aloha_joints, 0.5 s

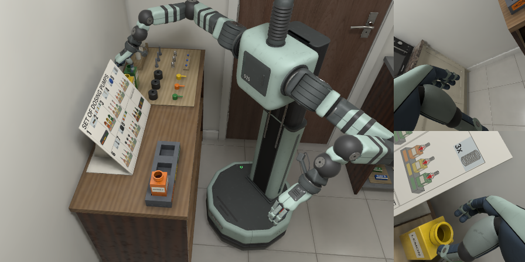R joints 112 95 71 97 58 10 -78, 438 -537 158, -1 0 -100, 97 -23 -1, 52, tips 12 7 104, 20 72 105, 5 71 105, -8 34 55. L joints 128 113 76 132 79 7 -74, 341 418 193, 1 0 -100, -100 6 -1, 81, tips 13 10 103, 18 -89 104, 3 -89 105, -11 -90 102. Torso joints 777. Base. Camera 831 685 1067, -38 -57 -73, -84 55 0
[2.233, 1.965, 1.330, 2.307, 1.387, 0.126, -1.292, 1.00, 0.013, 0.010, 0.103, 0.018, -0.089, 0.104, 0.003, -0.089, 0.105, -0.011, -0.090, 0.102, 1.959, 1.656, 1.240, 1.688, 1.005, 0.181, -1.364, 0.64, 0.012, 0.007, 0.104, 0.020, 0.072, 0.105, 0.005, 0.071, 0.105, -0.008, 0.034, 0.055, 0.777, 0.000, 0.000, 0.000]

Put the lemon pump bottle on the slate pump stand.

[2.233, 1.965, 1.331, 2.308, 1.387, 0.126, -1.291, 1.00, 0.013, 0.010, 0.103, 0.018, -0.089, 0.104, 0.003, -0.089, 0.105, -0.011, -0.090, 0.102, 1.952, 1.653, 1.227, 1.693, 0.985, 0.185, -1.358, 0.64, 0.013, 0.007, 0.104, 0.020, 0.072, 0.105, 0.005, 0.071, 0.105, -0.008, 0.033, 0.056, 0.777, 0.000, 0.000, 0.000]
